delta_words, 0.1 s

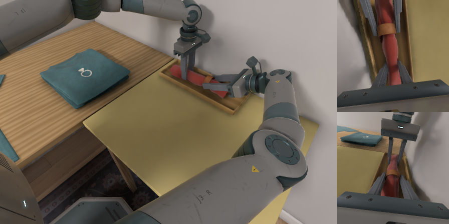R 160 504 596, -66 46 59, 66 0 75, 52. L 72 519 672, 2 100 -3, -66 -1 -75, 34. Base. Camera 1343, -2 76 65, 100 3 0

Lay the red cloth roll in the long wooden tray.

R down 2 near 1 tipaway 0 close 4 L down 2 tipaway 0 close 8 B500500500
